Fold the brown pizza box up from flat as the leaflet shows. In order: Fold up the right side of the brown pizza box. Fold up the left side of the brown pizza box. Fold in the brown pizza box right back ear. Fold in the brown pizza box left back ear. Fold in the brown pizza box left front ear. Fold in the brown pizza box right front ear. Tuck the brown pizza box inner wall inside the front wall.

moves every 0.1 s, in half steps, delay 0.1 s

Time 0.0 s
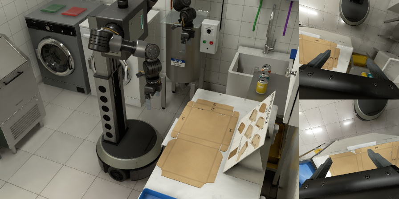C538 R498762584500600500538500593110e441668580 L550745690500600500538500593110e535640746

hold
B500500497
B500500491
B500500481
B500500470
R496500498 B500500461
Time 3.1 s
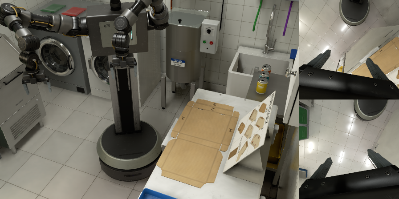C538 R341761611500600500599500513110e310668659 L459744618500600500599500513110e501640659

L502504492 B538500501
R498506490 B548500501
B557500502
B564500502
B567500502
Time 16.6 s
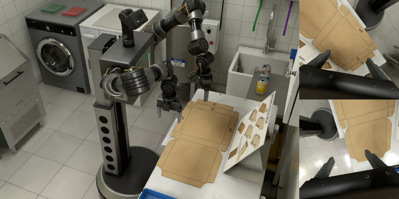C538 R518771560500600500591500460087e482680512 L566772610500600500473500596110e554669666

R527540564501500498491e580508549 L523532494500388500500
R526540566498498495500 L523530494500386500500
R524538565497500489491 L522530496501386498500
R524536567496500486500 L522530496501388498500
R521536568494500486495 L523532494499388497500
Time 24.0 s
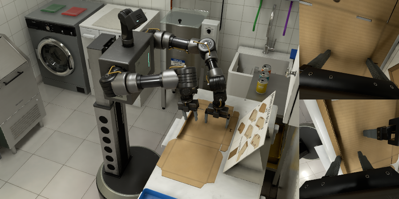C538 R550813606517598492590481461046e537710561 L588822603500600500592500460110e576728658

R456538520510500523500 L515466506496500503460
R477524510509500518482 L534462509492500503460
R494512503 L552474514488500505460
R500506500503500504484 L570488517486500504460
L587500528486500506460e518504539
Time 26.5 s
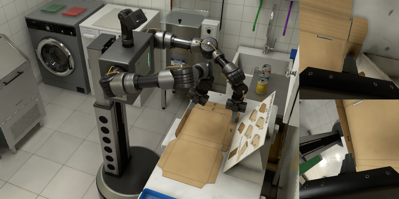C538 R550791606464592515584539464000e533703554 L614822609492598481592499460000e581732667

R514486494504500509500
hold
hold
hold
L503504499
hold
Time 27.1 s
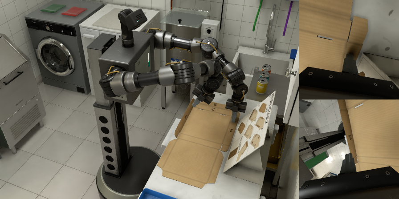C538 R553786605456588519581548465000e533701557 L614822609492598481592500460000e581732667

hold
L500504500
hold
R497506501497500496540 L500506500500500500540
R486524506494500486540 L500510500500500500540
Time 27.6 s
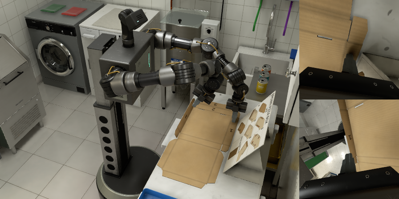C538 R553786605456588519581548465000e533701557 L614822608492598481591500460000e581731667

R474544511489500474540 L500514500500500500540
R462560516486500463540 L500520500500500500540
R458568519482502457528 L495522502502500501540
R457576521480502453500 L492524503502500501540
R467576516482502457500 L492524503502500501540
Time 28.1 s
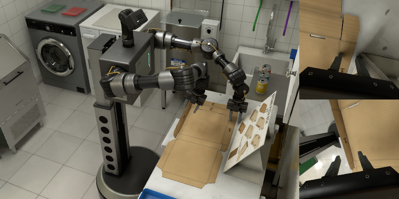C538 R547796607477597510589525462060e532704551 L615821608492598481592499460047e581732667

R478574511487500468500 L495524502500500500540
R494566503493500483484 L496524503499500502534
R504558500
R509550496498500499460 L497524501502500501500
R512542495500500500500
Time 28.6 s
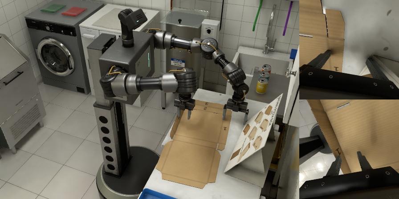C538 R541813610500600500592500460044e537713557 L614822608491598480592500460109e581732667

R512534495500500500470
hold
R505508498
hold
hold
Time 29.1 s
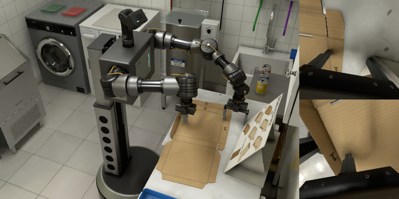C538 R543820609500600500592500460000e538719557 L614822608490598481592501460109e580732665

hold
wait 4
R499502502
hold
hold
hold
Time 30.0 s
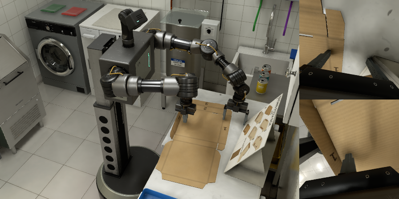C538 R543820609500600500592500460000e538719557 L614822608490598482592502460109e580732665

R502486501500500500512 L495506502
R502472501500500500535 L492492503
R500456500 L492486503
R493454501500498500540e490454493 L492482503497500496460
R483458498500496500537 L486486504499496497460
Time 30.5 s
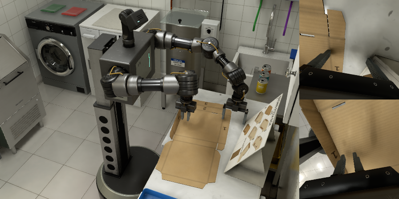C538 R543814609500600500592500460031e537715557 L613820609491598482592501460110e581731667

R474468498500494500500 L483492507498494499460
R463482496500492500500 L481498510500492500460
R459492496500490500500 L479500509500492500460
R459502496500490500500 L477500508500492500460
R463510496502492501500 L477498510500494500460
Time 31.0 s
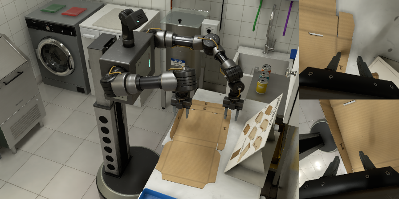C538 R536808609500600500594500466061e535708556 L609819611493598481594500465042e584729674

R475524496 L481498510500494500465
R490534497499498502488 L485500508
R501540498 L491500504499496502500
R504538500500500500470 L494504503
R508534497 L496510503
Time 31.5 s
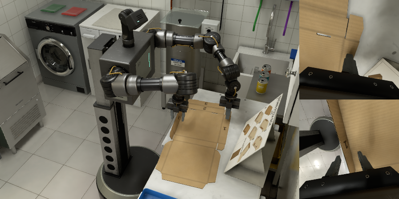C538 R532815608500600500595500468045e536713556 L605819612494598480595500469000e585728679

R511530497500500500474 L497520501
R509518496 L498522499
R505508498500500500484 L500522500
L500518500
L502522501
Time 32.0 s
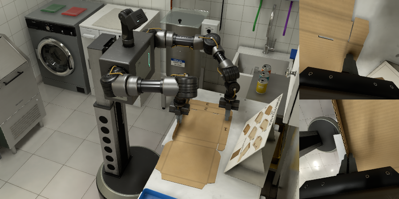C538 R534819607501600500595499468003e537718555 L605821612494598479595500469000e585731679

L502524501
hold
hold
R499480502504500514500
R504450500508502524500
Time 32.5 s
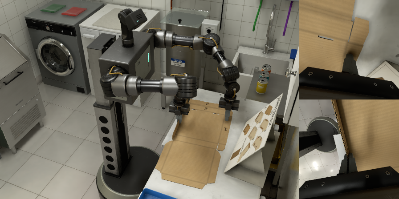C538 R534819607502600500595498468002e537718555 L605822612494598479595500469000e585731679

R511424497510502532500
R517418493512500533500e476446472
R523414492512500533500
R528414490511500535500
R532418487512500533500
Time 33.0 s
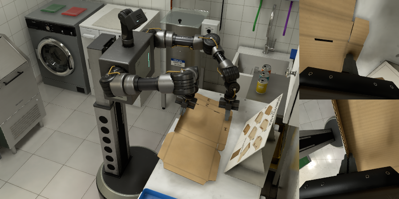C538 R538801607476597508591525468002e533708549 L605822612494598479595500469000e585731679

R537422486512500533500
R541426483512500533500
R542432484511500531500
R539444482511500526500
R535452485511502522500
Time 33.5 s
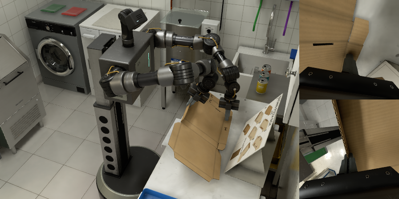C538 R546785604453587515582549472002e532700555 L605821612493598479595500469000e585731679

R524472488509502514500
R507490495504502505500
R481524501498502490500
R461550509493502478500 L503522504
R450570514491502470500 L504502500503502499500
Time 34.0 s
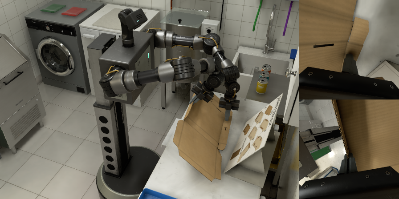C538 R548782603450585516580553472002e533697560 L605821612493598479595500469000e585731679

R450578521490504468500 L506478497503504499520
R454582528490506468500 L506464494505504498500
R461580531490508468500 L499460493509502496540
R467576532490508468500 L485474490513502498540
R472576531489508469500 L475488482513506498540
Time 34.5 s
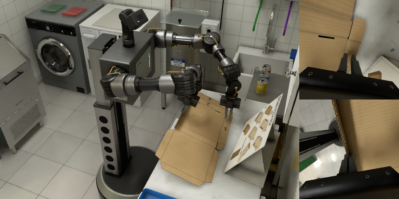C538 R538800609475596509590526465002e532708549 L605815611494599484594500467019e584727676

R482572526490506472500e524534544 L467502476514508499540
R487568520491504475500 L467504473517508498540
R491556513491504479500 L467504473517508498540
R491546509492502485500 L467502476514508499540
R495528504494500490500 L475502480512506499500
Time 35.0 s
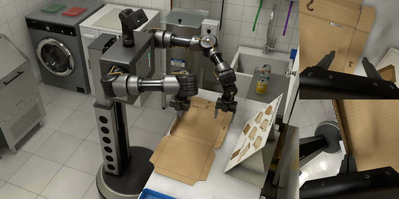C538 R534816614497600502591503459002e538717558 L598815606495600497592503461091e579725662

R499512502497500496500 L482500486507504499500
L492502494504502500500
hold
L500500500
hold
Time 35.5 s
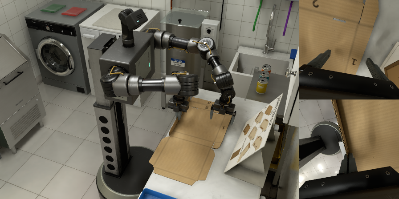C538 R533819614501600501591500459002e539719561 L594815603495600502591505459110e575725655

hold
L497514501e500502500
L494528503
L494536503
L496532503
L491520504
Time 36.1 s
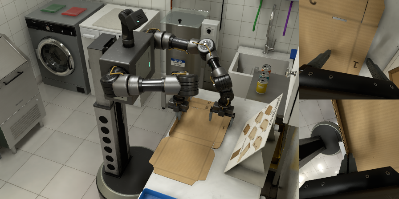C538 R533819614501600501591500459002e539719561 L594820604495600502591505459110e575726655

L483506507
L480494508
L485488508
L481482506
L477478508
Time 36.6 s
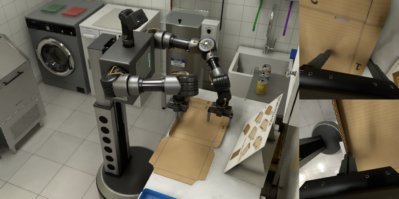C538 R533819615500600501591501460002e539719561 L591821605496600502591504460110e576727658

L472478510
L468478513
L464482513
L460484515
L459492514
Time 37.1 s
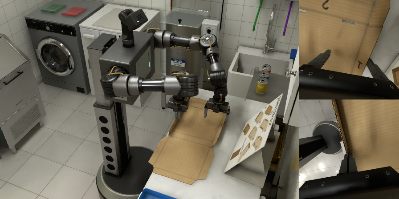C538 R532819615498600502592502460002e539719561 L586815607497600501592503460110e578723662

L461498513
L466504514
L468510513
L472516510
L476518508
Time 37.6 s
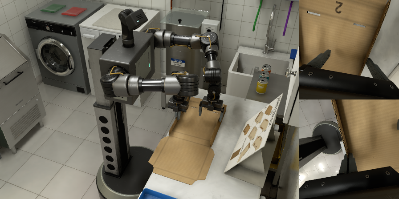C538 R532819615499600501592502460002e539719561 L579814610497600501592503460110e580722666

L484518505
L491514504
L510504503501502503500
L527494505500502500500e499486502
L545492517
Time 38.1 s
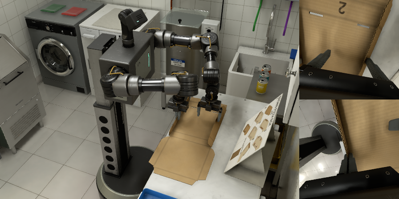C538 R533819615499600501592501460002e539719561 L578816611498600501591502459110e580723667

L552498534501500498500
L543516543499500497500
L529534543498500495500
L512542529
L504538514
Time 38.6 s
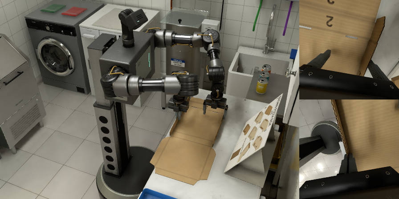C538 R533819614500600501592500460002e539719561 L587817618500600500591500459110e583722673

L498532504
R501502498500502500540 L497530501
R501502498500502500540 L497524501
R501502498500502500540 L497524501
R503500499499502502527
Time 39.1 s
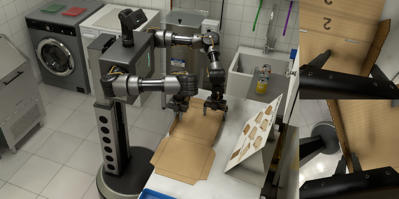C538 R533819614500600501592500460025e539719561 L588822619499600500591501459109e583726674

hold
R502498501500500500500
hold
R501500498
hold
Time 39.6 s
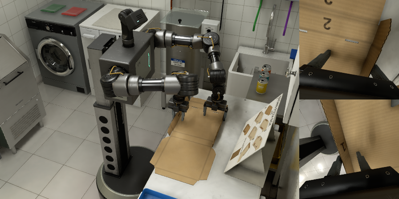C538 R533819614500600500591500459045e539719561 L588822619498600501591502459109e583726673

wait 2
R500500475500500500519
R497498446500500500540
R494498418500500500540
R491498405500498500540
R490498400500498500535
